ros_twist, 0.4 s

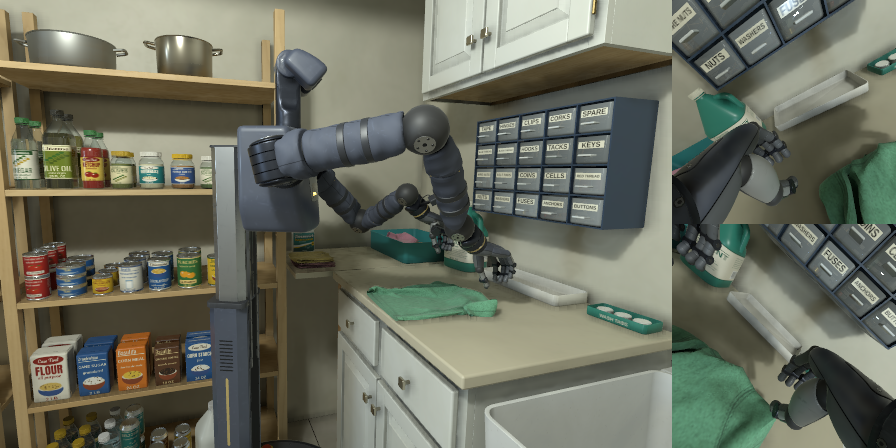R 620 -14 994, 23 13 -96, 77 58 27, 29, tips 15 25 124, 21 69 125, 4 69 125, -13 69 122, -27 71 109. L 526 201 1039, 17 -5 -98, -84 -53 -12, 28, tips 15 -25 124, 21 -68 125, 4 -69 125, -12 -69 121, -28 -71 109. Base. Camera 288 -1078 1286, -9 99 -13, 100 10 1

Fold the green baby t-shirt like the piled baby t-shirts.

right_twist: {linear: {x: 0.005, y: 0.025, z: -0.018}, angular: {x: 0.01, y: 0.21, z: -0.38}}
right_gripper: {position: 0.029}
right_thumb: {thumb_x: 0.000, thumb_y: 0.000, thumb_z: 0.000}
right_index: {index_x: 0.000, index_y: 0.000, index_z: 0.000}
right_middle: {middle_x: 0.000, middle_y: 0.000, middle_z: 0.000}
right_ring: {ring_x: 0.000, ring_y: 0.000, ring_z: 0.000}
right_little: {little_x: 0.000, little_y: 0.000, little_z: 0.000}
left_twist: {linear: {x: -0.005, y: 0.008, z: 0.001}, angular: {x: 0.00, y: -0.02, z: 0.00}}
left_gripper: {position: 0.028}
left_thumb: {thumb_x: 0.000, thumb_y: 0.000, thumb_z: 0.000}
left_index: {index_x: 0.000, index_y: 0.000, index_z: 0.000}
left_middle: {middle_x: 0.000, middle_y: 0.000, middle_z: 0.000}
left_ring: {ring_x: 0.000, ring_y: 0.000, ring_z: 0.000}
left_little: {little_x: 0.000, little_y: 0.000, little_z: 0.000}
cmd_vel: {linear: {x: 0.000, y: 0.000}, angular: {z: 0.000}}
